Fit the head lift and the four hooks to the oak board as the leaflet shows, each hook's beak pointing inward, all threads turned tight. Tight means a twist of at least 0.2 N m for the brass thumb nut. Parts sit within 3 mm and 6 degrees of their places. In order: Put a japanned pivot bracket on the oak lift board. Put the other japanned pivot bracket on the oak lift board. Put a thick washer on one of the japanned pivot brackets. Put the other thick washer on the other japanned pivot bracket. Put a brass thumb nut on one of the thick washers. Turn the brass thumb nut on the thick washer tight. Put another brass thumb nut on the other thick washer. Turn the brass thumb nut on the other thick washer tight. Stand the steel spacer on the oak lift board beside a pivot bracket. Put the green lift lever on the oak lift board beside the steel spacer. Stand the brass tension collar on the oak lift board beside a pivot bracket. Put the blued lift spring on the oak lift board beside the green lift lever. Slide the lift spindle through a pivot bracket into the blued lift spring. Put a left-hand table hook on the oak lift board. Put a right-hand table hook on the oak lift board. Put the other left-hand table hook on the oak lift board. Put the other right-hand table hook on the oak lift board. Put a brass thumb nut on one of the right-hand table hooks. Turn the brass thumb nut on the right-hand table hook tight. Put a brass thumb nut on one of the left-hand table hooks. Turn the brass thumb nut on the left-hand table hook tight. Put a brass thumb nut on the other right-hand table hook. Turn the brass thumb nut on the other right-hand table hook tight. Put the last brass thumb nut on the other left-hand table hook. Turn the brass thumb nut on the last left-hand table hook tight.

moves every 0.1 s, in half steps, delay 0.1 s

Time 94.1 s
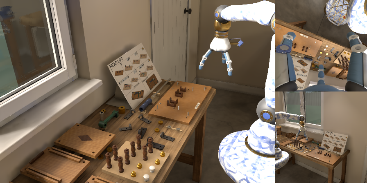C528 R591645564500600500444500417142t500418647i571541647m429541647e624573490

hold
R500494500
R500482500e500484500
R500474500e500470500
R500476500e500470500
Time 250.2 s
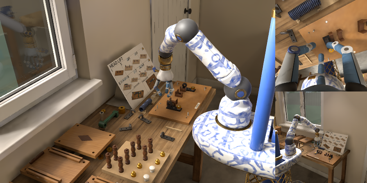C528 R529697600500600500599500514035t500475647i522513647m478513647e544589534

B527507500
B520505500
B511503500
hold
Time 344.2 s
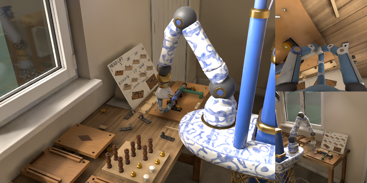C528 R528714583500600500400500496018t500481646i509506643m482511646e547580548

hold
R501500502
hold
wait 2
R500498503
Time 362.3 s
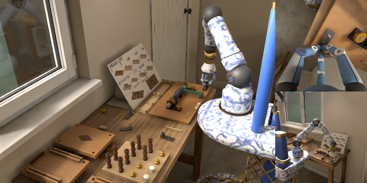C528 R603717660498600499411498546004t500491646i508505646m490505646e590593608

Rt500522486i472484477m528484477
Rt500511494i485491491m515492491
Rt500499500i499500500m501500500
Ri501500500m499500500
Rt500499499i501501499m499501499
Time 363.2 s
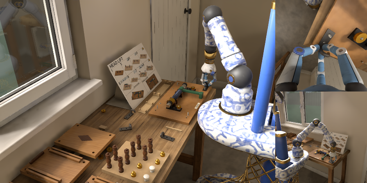C528 R603717660498600499411498546012t500486645i511507646m487507646e590593608

Rt500496501m497502501
Ri502501501
hold
hold
R500492500
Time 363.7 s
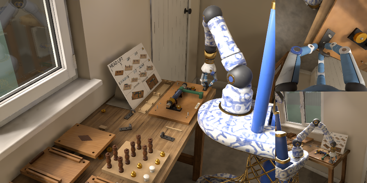C528 R603717660498600499411498546024t500481646i518510647m483510647e590593608

R499482498500502500500
R493464495500510500500
R487448490499520498500t500497500i502501500m497502500
R475444479499538498500t500494500i504502500m495503500e474474454
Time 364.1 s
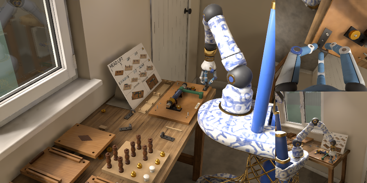C528 R603713659497600500413498549024t500480646i518510647m483510647e590591605

R462450470497556500500t500495500e466476447
R451468460497572500500e462482448
R446486457499582498500e456488451
R443496454499586498500e452494452
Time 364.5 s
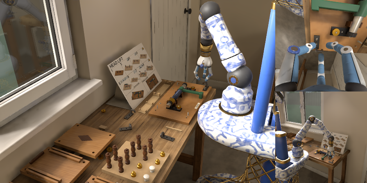C528 R593702652498600500446499584034t500475646i521512647m478512647e583586594

R442500452499588498500
R442502452499588498500
R444504455497586500500
R452510462497574500500
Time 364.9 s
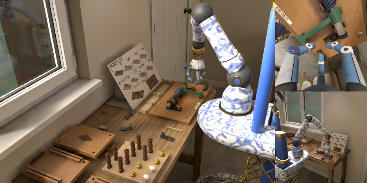C528 R580702641500600500510500600034t500475646i521512647m478513647e573585583

R463516471499556498500
R476516481500536500500
R489514491500518500500
hold
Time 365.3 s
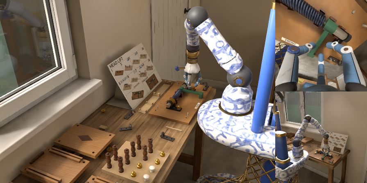C528 R574705636500600500546500589034t500475646i521512647m478513647e566587577

hold
hold
R500506500
R501514502
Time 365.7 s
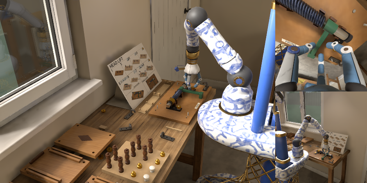C528 R573706636500600500547500589034t500475646i521512647m478513647e565587577

R503526500
R503536500
R501532502e484520516
R500520500e488514507
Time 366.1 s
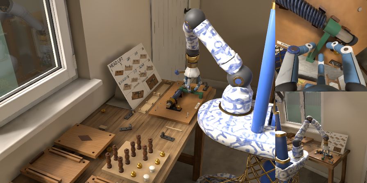C528 R574712636501600500546500589034t500475646i521512647m478513647e564590580

R499510498e497504503
hold
hold
Rt500502500i497498500m503499500
Rt500504500i495497500m505497500
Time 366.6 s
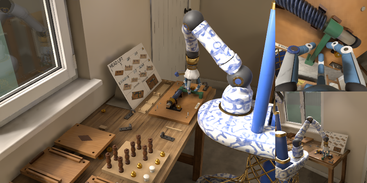C528 R574714636500600500546500589034t500475646i521512647m478513647e562592581

Rt500504500i495497500
Rt500504501i495497500m505497500
Rt500499500i495497500m505497500
Rt500499500i495497500m505497500
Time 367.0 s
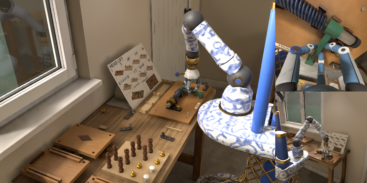C528 R574714636500600500546500589023t500479647i516509647m484509647e562592581

Ri494497499m505497499
Ri494496499m505497500
Ri494496499m501499500
Ri495496499
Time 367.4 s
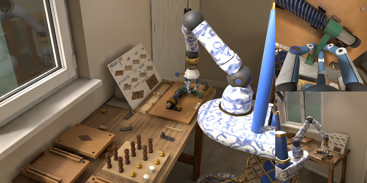C528 R574714636500600500546500589017t500477647i511507647m488507647e562592581

Ri494496499
Rt500504499i496497498m504497498
Rt500509497i491493494m510494495
Rt500513494i486490489m515491491
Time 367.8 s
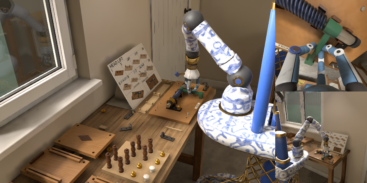C528 R574714636500600500546500589014t500477647i507506648m489507647e562592581

Rt500514494i485489489m514491491
Rt500515494m512491492
Rt500514494i487489490
Ri487488490m512490492
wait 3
R500498497t500511495i490491493m509493494
Rt500504499i497497498m503497498
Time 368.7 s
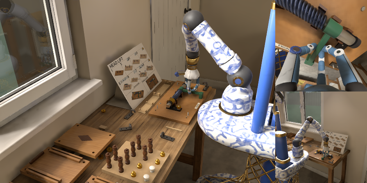C528 R574714636500600500546500589009t500479647i505506646m493506645e562592581

Rt500499500i501500500m499500500
Rt500499500i501500500m499500500
Rt500498500i501500500m498501500
R500500500t500498500i502501500m498501500
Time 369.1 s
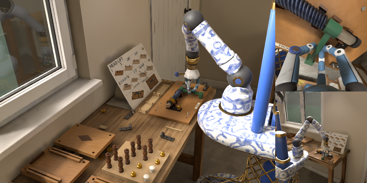C528 R574714636500600500546500589013t500476647i506507647m492507646e562592581

Rt500498499i502501499m498501499
Ri502501499
Rt500501500i504501500m496501500
Rt500503500i508503500m494502501
Rt500500501i511504501m491504501
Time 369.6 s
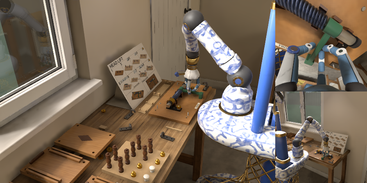C528 R574714636500600500546500589018t500475646i509508646m489508645e562592581

Rt500498500i510504501m492504501
R499500498t500497500m494503501
Rt500499499
Rt500501500
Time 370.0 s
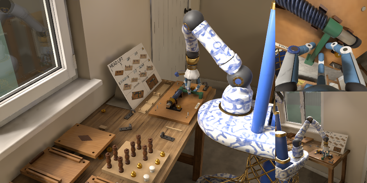C528 R574714635500600500546500589032t500474647i520512647m480512646e562592581

Ri501500500
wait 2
R500492500
R500482500500498500500
R495466497500490500500
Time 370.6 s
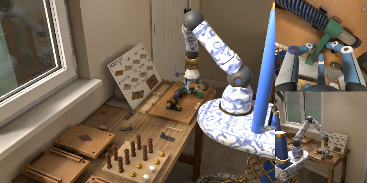C528 R574714635500600500546500589034t500475647i521512647m479512647e562591581

R488456495500478500500
R478456490500460500500
R467462486500442500500t500498500i502501500m497501500
R456476482500428500500t500492500i507504500m493504500
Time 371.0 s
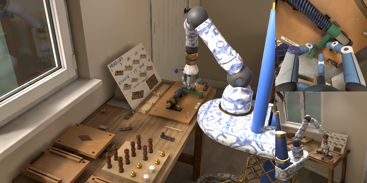C528 R571705634500600500530500595034t500475647i522512647m479513647e566586575

R452490480499418498500t500490500i508505500m491505500
R451496479500414500500t500493500
R450498477500414500500e506494492
R451500479500416500500e501498494
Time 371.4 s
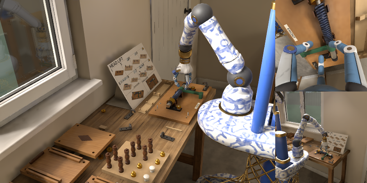C528 R561702630500600500470500595051t500466647i529517647m471517647e570583572

R452504480500418500500e500498500
R460510484498430501500e499500506
R470514486498446501500
R480514491500466500500
